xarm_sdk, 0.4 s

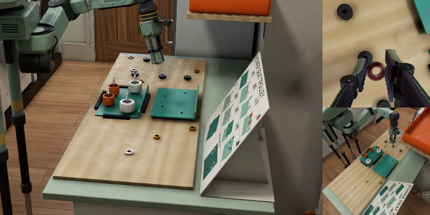R 655 173 102, 24 -21 -95, -49 -87 7, 25. Base. Camera 617 -1783 796, 2 91 -42, 100 -2 2
arm.set_servo_cartesian([655.3, 173.2, 101.9, 175.8, -18.0, -28.0])
arm.set_gripper_position(175)
base.move(0.0, 0.0, 0.0)

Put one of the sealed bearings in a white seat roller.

arm.set_servo_cartesian([600.1, 90.0, 120.2, 175.2, -17.9, -28.5])
arm.set_gripper_position(118)
base.move(-0.1, 0.0, 0.0)
